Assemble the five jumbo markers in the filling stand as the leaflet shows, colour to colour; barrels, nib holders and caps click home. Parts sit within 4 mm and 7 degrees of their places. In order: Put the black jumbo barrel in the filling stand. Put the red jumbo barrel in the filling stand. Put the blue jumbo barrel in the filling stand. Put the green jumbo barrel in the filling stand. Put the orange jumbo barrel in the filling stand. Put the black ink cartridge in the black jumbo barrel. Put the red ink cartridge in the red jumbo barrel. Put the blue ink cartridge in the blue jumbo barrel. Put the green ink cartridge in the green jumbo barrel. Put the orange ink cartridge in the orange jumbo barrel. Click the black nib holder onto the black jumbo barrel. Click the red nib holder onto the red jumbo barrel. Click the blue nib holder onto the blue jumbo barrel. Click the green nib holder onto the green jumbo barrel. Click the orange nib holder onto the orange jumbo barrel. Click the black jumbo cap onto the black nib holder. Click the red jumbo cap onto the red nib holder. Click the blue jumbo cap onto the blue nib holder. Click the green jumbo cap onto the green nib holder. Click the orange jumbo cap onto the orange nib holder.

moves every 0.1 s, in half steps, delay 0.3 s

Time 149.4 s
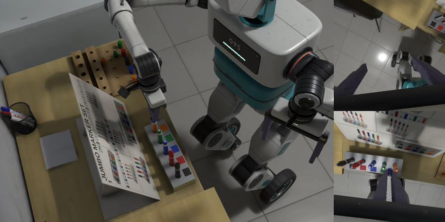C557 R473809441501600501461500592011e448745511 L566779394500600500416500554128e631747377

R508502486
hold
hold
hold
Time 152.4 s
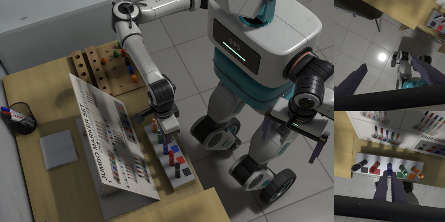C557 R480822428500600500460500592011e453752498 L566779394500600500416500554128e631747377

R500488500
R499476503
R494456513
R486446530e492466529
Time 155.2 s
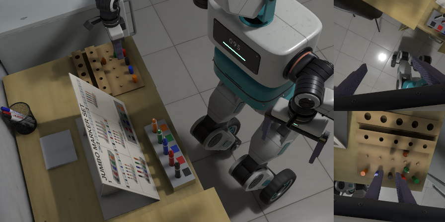C557 R433831532500600500464500593034e469765598 L566779394499600500416500554128e631747377

hold
R499502503
hold
hold
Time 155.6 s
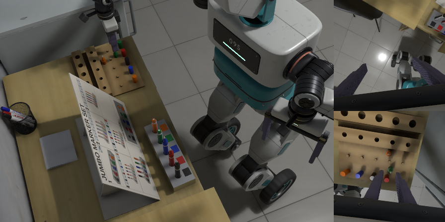C557 R427835544500600500464500593034e475766602 L566779394500600500416500554128e631747377

R499510498500502500500
R499522498
R500536500
R500542500
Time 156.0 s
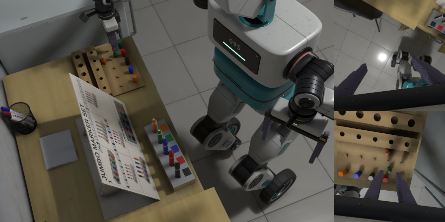C557 R427835544500600500465500594034e475766602 L566779394500600500416500554128e631747377

R500536500
R499524498
R500512500
hold
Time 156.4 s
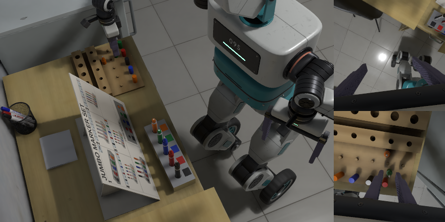C557 R427843544500600500465500594034e474765602 L566779394500600500416500554128e631747377

hold
R500500500500500500466
hold
hold
hold
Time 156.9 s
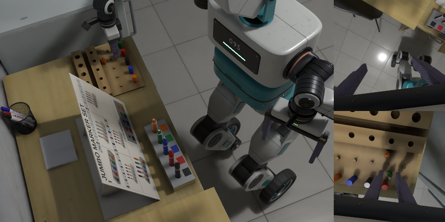C557 R427846544500600500465500594034e474765601 L566779394500600500416500554128e631747377

hold
hold
hold
hold
R501486497e504508502 Le500500500
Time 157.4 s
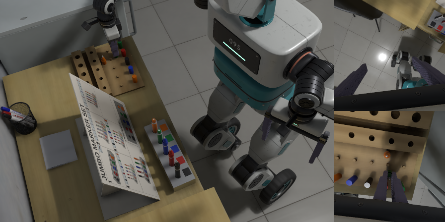C557 R427846544500600500465500594011e474765601 L566779394500600500416500554128e631747377

R504474491
R514466466
R529464437
R537464419
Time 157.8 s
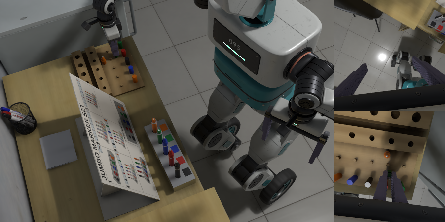C557 R427845544500600500465500594011e474766601 L566779394500600500416500554128e631747377

R540468409499498498500
R543468406
R543468406499498498500
R543468406e446476432
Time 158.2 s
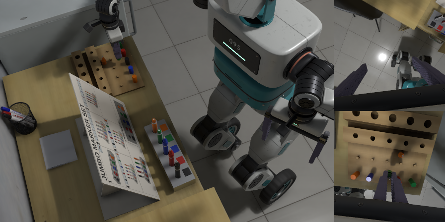C557 R433837531500600501465499594011e468765597 L566779394500600500416500554128e631747377

R543470406498498501500
R543468406498498501500
R543468406499498498500
R541470407
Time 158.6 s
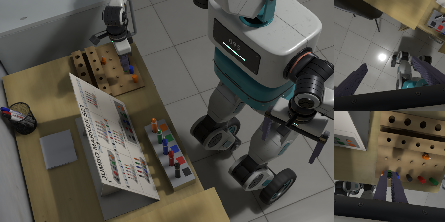C557 R443829508500600500464500593011e453760579 L566779394500600500416500554128e631747377

R543470406
R543468406497498499500e480466402
R543468406
R543468406
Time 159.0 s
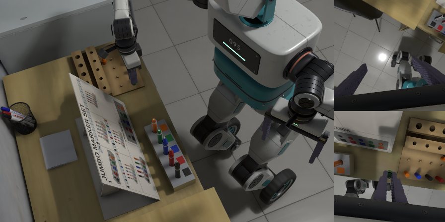C557 R451823489500600501463499593011e446756564 L566779394500600500416500554128e631747377

R543470406500498500500
R541468407
R541468407497498499500
R540472412497498499500
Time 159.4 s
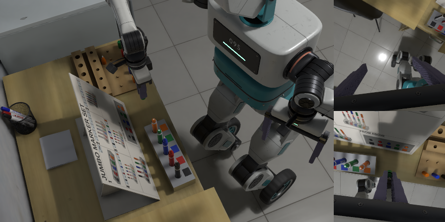C557 R462815465500600500462500592011e442748534 L566779394500600500416500554128e631747377

R534478422e527480422
R524488443
R515498467
R508502486
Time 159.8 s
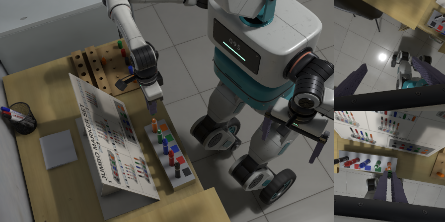C557 R470809447501600501461500592011e446745518 L566779394500600500416500554128e631747377

hold
hold
R498500501
R498502501
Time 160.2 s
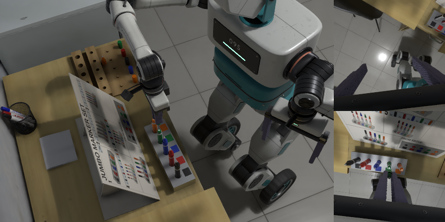C557 R474807438501600500460500592011e449743509 L566779394500600500416500554128e631747377

R498512501
R498526501
R498538501
R498542501
R500536500
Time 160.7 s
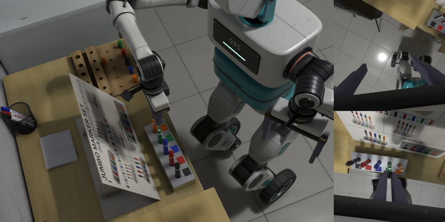C557 R474809439501600500460500592011e449745510 L566779394500600500416500554128e631747377

R500526500
R500520500
R500520500
R500522500
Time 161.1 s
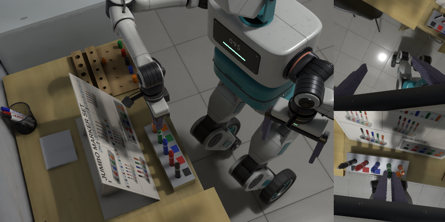C557 R474817439501600500461500592011e448748510 L566779394500600500416500554128e631747377

R500524500
R500524500
R499526503
R499526503
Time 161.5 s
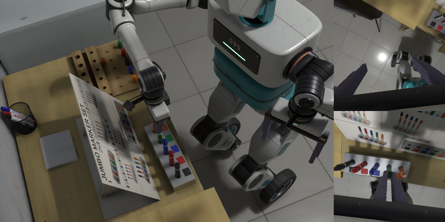C557 R474821439501600500460500592011e447751509 L566779394500600500416500554128e631747377

R499526503
hold
hold
R499516503
R499506503
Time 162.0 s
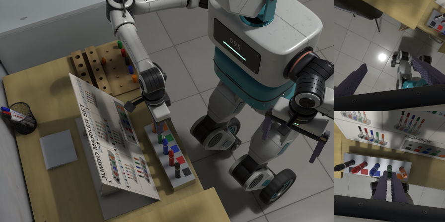C557 R474822438500600499460501592011e447751509 L567779395499600500416500554128e631747377

R498500501
R498496501
hold
hold
R500500500500500500500
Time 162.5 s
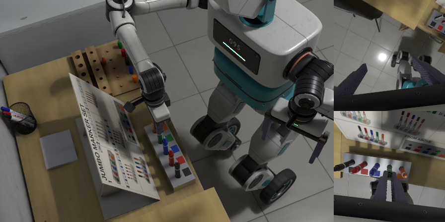C557 R474822439501600500460501592011e447751509 L566779394500600500416500554128e631747377

hold
hold
hold
R500500500500500500523
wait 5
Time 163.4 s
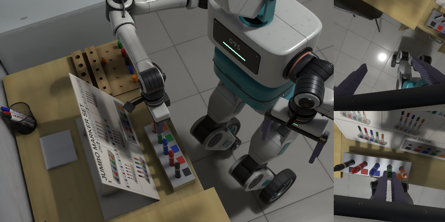C557 R474822439501600499460501592028e447751509 L566779394500600500416500554128e631747377

R500496500
R500482500501500502500
R499464506
R493446516
R482444535
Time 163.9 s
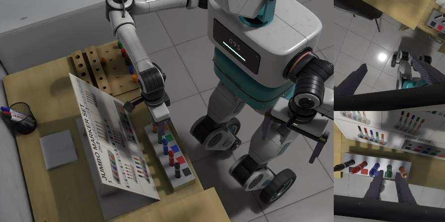C557 R474821439501600500460501592034e447750509 L566779394500600500416500554128e631747377

R468462562
R458482580
R454498589502502499500
R452504590
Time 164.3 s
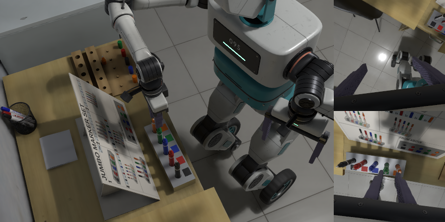C557 R471811444500600500460500592034e445746518 L566779394500600500416500554128e631747377

R452506590e494508597
R452508590501502502500
R454510589
R453514588502502499500
